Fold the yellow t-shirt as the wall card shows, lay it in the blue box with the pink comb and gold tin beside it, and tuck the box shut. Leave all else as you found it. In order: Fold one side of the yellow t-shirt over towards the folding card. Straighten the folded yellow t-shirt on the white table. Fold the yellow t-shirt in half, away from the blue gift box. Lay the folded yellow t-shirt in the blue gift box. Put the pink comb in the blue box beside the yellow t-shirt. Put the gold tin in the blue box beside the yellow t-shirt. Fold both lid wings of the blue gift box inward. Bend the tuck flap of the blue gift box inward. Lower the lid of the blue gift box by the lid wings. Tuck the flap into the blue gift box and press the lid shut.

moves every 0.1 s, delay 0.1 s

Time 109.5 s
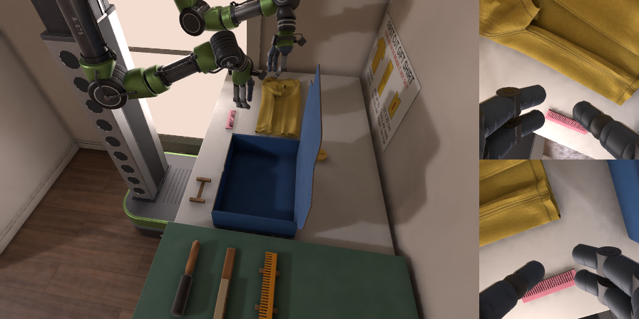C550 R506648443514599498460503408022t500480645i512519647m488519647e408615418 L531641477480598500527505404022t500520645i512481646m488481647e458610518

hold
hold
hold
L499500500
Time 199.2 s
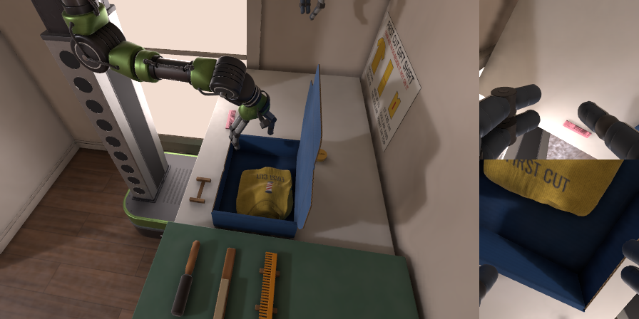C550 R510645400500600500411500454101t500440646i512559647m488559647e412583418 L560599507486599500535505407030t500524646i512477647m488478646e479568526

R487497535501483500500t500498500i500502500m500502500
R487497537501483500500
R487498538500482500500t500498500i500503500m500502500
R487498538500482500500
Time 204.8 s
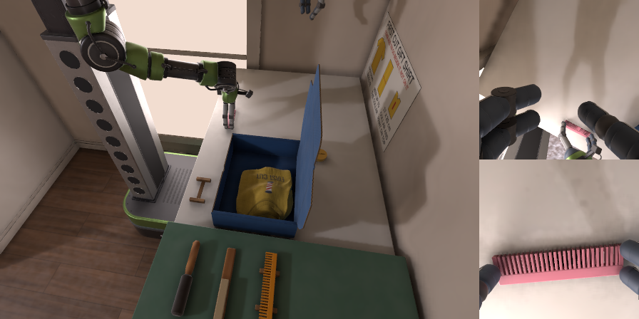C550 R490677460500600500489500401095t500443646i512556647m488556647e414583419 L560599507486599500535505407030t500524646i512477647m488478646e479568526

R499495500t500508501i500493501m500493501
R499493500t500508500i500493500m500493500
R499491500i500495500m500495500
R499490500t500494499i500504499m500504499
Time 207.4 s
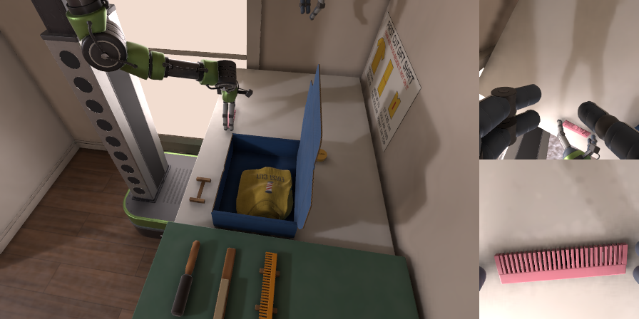C550 R490677461500600499490499400121t500430646i512568647m488568647e414583419 L560599507486599500535505407030t500524646i512477647m488478646e479568526

R499502499
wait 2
R499500500
Rt500501500
hold
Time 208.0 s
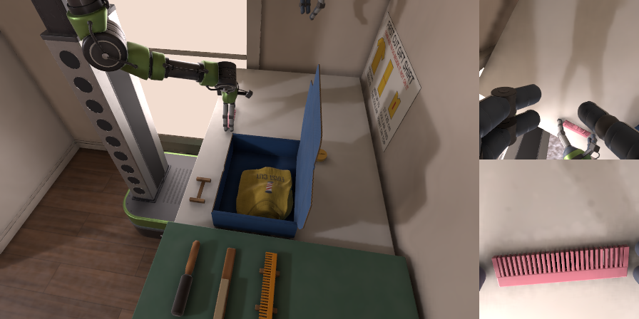C550 R490678461500600499490499400120t500431646i512568647m488568647e415583419 L560599507486599500535505407030t500524646i512477647m488478646e479568526

R498501500
hold
hold
R499501500
R499502500
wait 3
Rt500502500i500499500m500499500
R499501499t500505501i500496501m500496501
Rt500509502i500493502m500493502
Rt500511503i500491502m500491502
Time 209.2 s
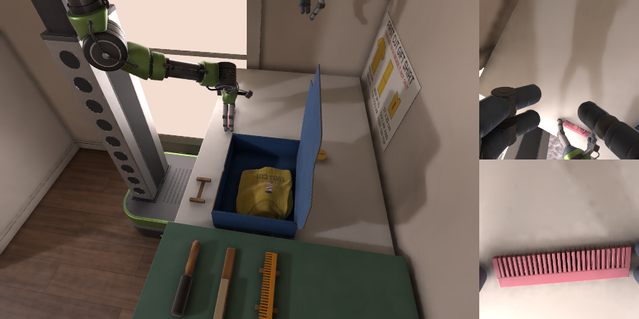C550 R490678461500600499490499400118t500432645i512568647m488568647e415583419 L560599507486599500535505407030t500524646i512477647m488478646e479568526

hold
hold
R498502499t500508501i500495501m500495501
Rm500495501
hold
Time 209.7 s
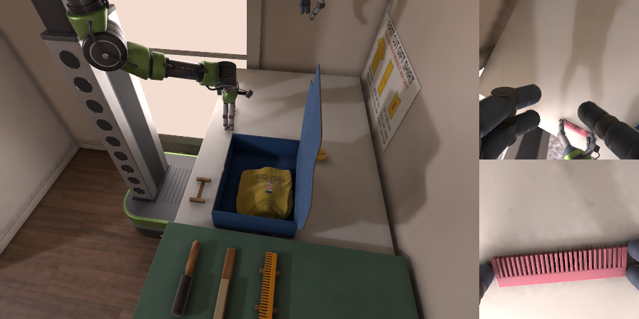C550 R490678461500600499490499400107t500438647i512563648m488563648e415583419 L560599507486599500535505407030t500524646i512477647m488478646e479568526

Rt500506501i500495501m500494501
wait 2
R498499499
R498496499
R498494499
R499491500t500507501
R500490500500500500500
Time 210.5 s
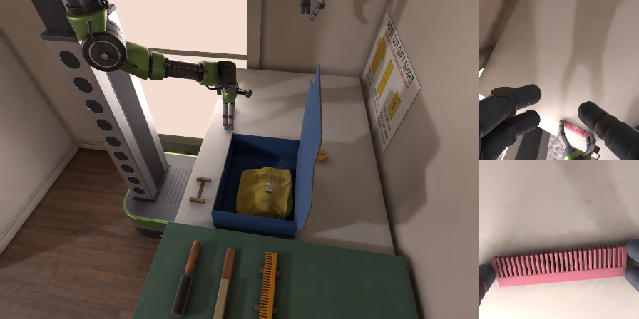C550 R490677461500600499490499400106t500439647i512562648m488562648e414583419 L561599507486599500535505407030t500524646i512477647m488478646e479568526

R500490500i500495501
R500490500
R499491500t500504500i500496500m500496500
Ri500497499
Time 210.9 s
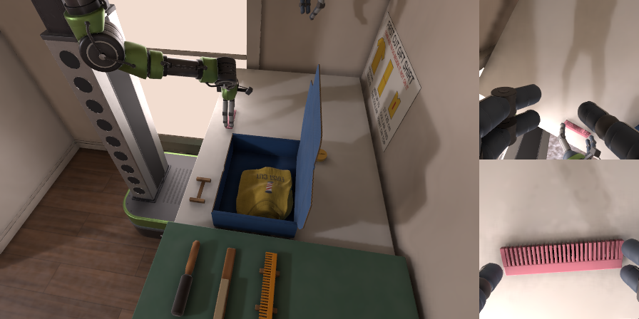C550 R490674461500600499490499400096t500445648i512558649m488558649e413583419 L560599507486599500535505407030t500524646i512477647m488478646e479568526

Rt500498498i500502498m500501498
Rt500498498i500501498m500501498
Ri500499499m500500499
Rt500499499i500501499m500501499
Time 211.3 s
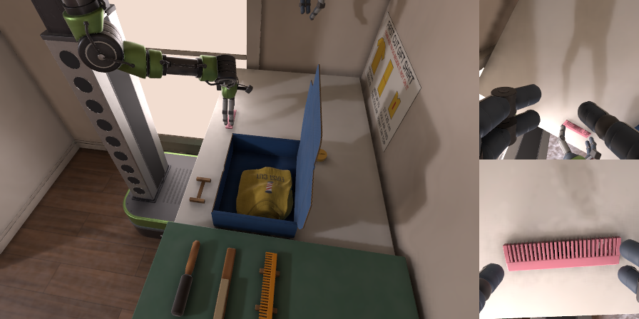C550 R490673461500600499490499400094t500445646i512557647m488556647e412583419 L560599507486599500535505407030t500524646i512477647m488478646e479568526

Rt500501500i500501500m500499500
Rt500497501i500504501m500503501
Rt500492502i500509501m500509501
Rt500486501i500512500m500513500
Rt500486499i500512499m500513499
Rt500491499i500509499m500509499
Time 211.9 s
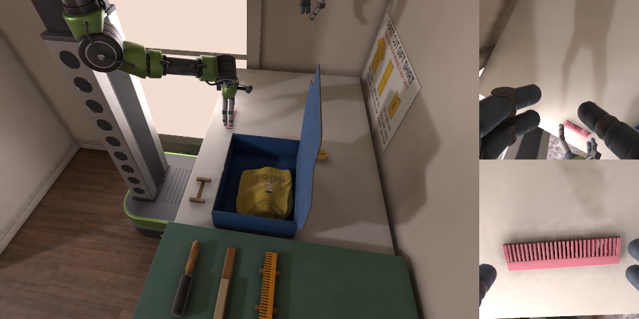C550 R490673461500600499490499400116t500434647i512567647m488567647e412583419 L560599507486599500535505407030t500524646i512477647m488478646e479568526

Rt500493499
hold
hold
R499499500500497500500t500501500i500499500m500499500
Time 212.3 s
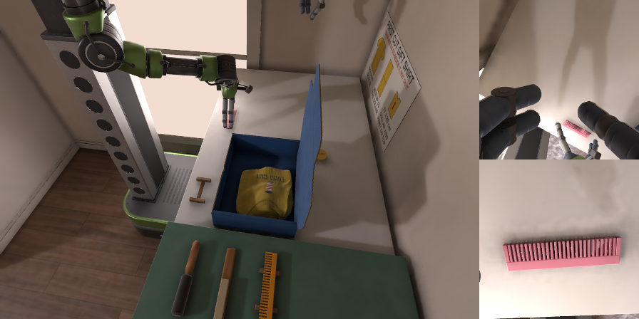C550 R490673461500600499490499400126t500425646i512574646m488574646e412583419 L560599507486599500535505407030t500524646i512477647m488478646e479568526

R499499500500493500500t500505502i500496502m500496502
R499499500500490500500t500503500i500496500m500496500
R500499500500489500500t500502501i500498501m500498501
R500499500500488500500t500504501i500497501m500497501
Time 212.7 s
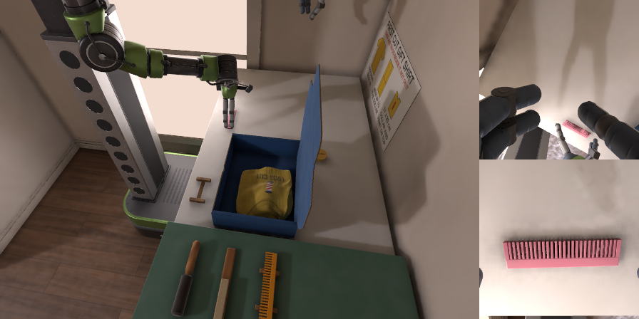C550 R490673461500600499498499400125t500428647i512571647m488570647e414583419 L560599507486599500535505407030t500524646i512477647m488478646e479568526

R499499500500487500500t500503499i500497499m500497499
R499500500500486500500t500502499i500497499m500497499
R499500499500485500500t500504499i500495499m500498499
R499499499500484500500t500503499m500497499
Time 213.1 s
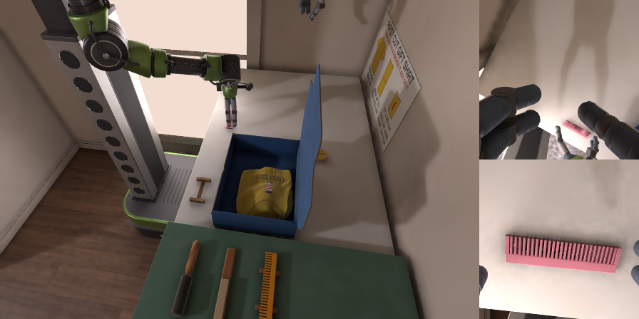C550 R490673461500600499511499401118t500431646i512567647m488567647e415583420 L560599507486599500535505407030t500524646i512477647m488478646e479568526

R499499500500484500500t500504500i500496500m500496500
R499499500500484500500t500503500i500496500m500496500
R499499500500483500500t500504500i500496500m500495500
R499499500500482500500i500496500
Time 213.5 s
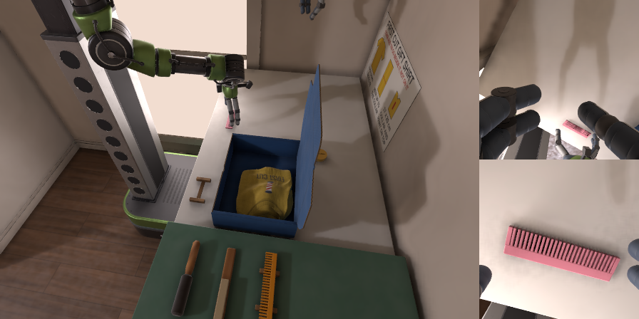C550 R490673461500600499532499405109t500436646i512562647m488563647e419583421 L560599507486599500535505407030t500524646i512477647m488478646e479568526

R499499500500482500500t500507500i500496500m500495500
R499499500500482501500i500496500m500495500
R499499499500482501500t500507500i500492500m500492500
R500499499500481500500t500503500i500496500m500495500
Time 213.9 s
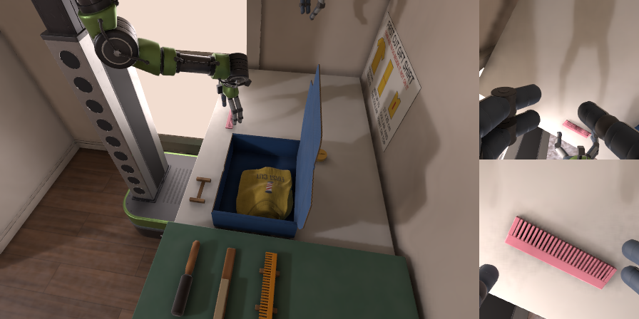C550 R490672461500600499551499414096t500443646i512557647m488556647e423582422 L560599507486599500535505407030t500524646i512477647m488478646e479568526

R499499499500481500500t500507500i500493500m500495500
R499499500500481500500t500503500i500496500m500495500
R499499500500481500500t500507500i500492500m500491500
R499499500500481501500t500505499i500496500m500495500
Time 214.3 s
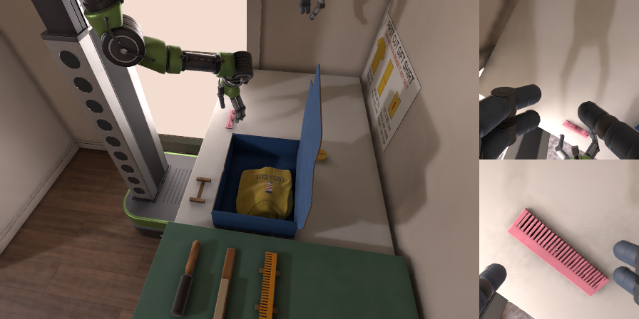C550 R490672461501600499567499425085t500448646i512550647m488551647e426582423 L560599507486599500535505407030t500524646i512477647m488478646e479568526

R500499500500482500500t500507498i500492496m500495499
R500499500500482500500t500505497i500495497m500495495
R498500499500482500500t500506494i500494494m500495495
R499499500500483500500t500505493i500495493m500495493
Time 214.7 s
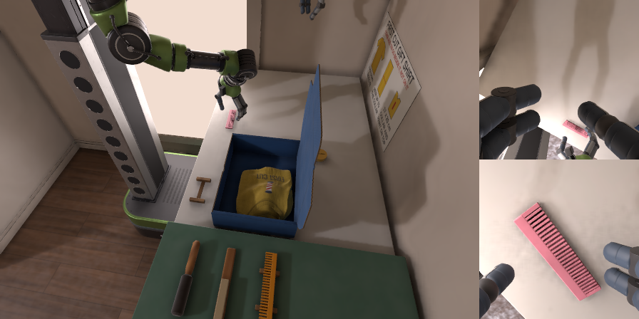C550 R490672461501600500583499444068t500456644i512542644m488541644e430581425 L560599507486599500535505407030t500524646i512477647m488478646e479568526

R499499500500483500500t500505493i500496493m500495493
R499499500500484500500t500505493i500496493m500496493
R499499499500485501500t500505493i500496493m500496493
R499499499500486500500t500505493i500495494m500496494
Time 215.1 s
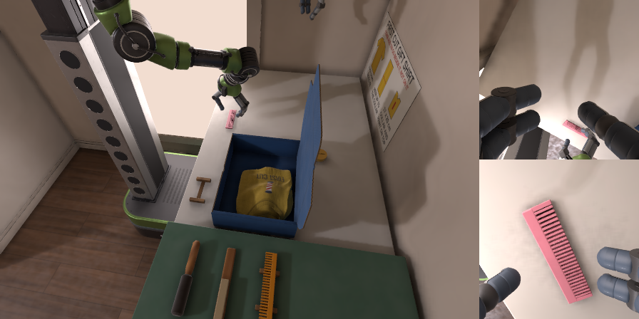C550 R490672461501600500592499461054t500463635i512535635m488535635e432581426 L560599507486599500535505407030t500524646i512477647m488478646e479568526

R499499499500486500500t500501500i500499500m500499500
R499499500500486500500t500503499i500498499m500497499
R499499500500487500500t500504499i500496499m500495499
R499499500500489500500m500496498
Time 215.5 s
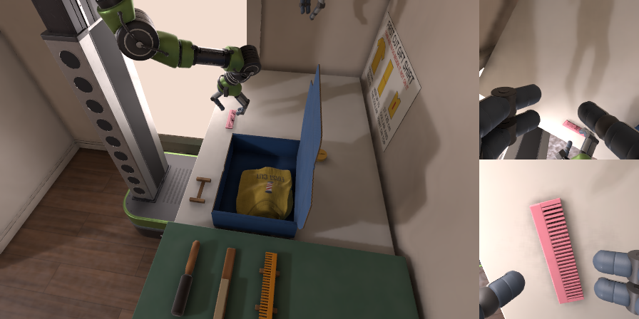C550 R490672461500600500597500475049t500466632i512532632m488533633e433580427 L560599507486599500535505407030t500524646i512477647m488478646e479568526

R499499499500490500500m500497499
R499499500500493500500t500502499
Rt500504498i500498499m500497499
Rt500502500i500499500m500499500
